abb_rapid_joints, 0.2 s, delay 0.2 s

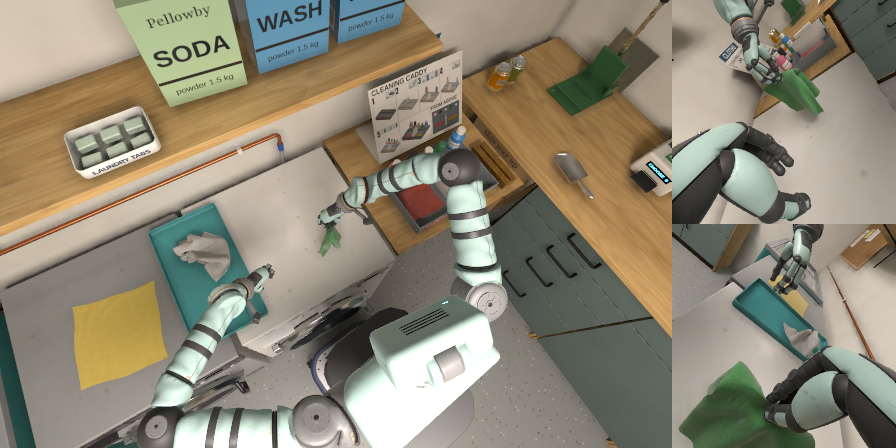R joints 124 49 -141 105 16 18 83, 476 -106 163, 1 2 -100, 36 93 2, 0, tips 12 30 105, 18 41 105, 4 41 106. L joints 75 76 -78 118 106 -40 -1, 437 153 161, 4 -8 -100, -42 90 -9, 30, tips 13 -18 104, 18 -60 105, 3 -61 105. Torso joints 301. Base. Camera 130 175 1234, 29 -26 -92, -59 -81 4
T_ROB_R: MoveAbsJ [123.9,48.7,-140.9,104.6,15.6,17.5,82.9], vmax, fine, tool0;
T_ROB_R: g_MoveTo 0.0;
T_ROB_R: Set_thumb [12.3,29.9,105.0];
T_ROB_R: Set_index [18.3,40.8,105.1];
T_ROB_R: Set_middle [4.1,41.5,106.0];
T_ROB_L: MoveAbsJ [74.8,75.9,-78.3,118.0,106.1,-39.8,-1.2], vmax, fine, tool0;
T_ROB_L: g_MoveTo 30.2;
T_ROB_L: Set_thumb [12.6,-17.8,104.3];
T_ROB_L: Set_index [17.8,-60.3,105.0];
T_ROB_L: Set_middle [3.2,-60.8,105.4];
Set_torso [300.6];
Set_base [0.0,0.0,0.0];

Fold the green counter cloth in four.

T_ROB_R: MoveAbsJ [128.1,51.9,-143.3,111.7,24.0,5.0,91.2], vmax, fine, tool0;
T_ROB_R: g_MoveTo 0.4;
T_ROB_R: Set_thumb [13.2,42.2,101.1];
T_ROB_R: Set_index [17.0,33.4,101.9];
T_ROB_R: Set_middle [3.7,37.8,103.9];
T_ROB_L: g_MoveTo 30.3;
T_ROB_L: Set_thumb [12.2,-18.4,104.7];
T_ROB_L: Set_index [17.2,-61.0,105.0];
T_ROB_L: Set_middle [3.2,-60.4,105.6];
Set_base [0.0,-0.2,0.0];
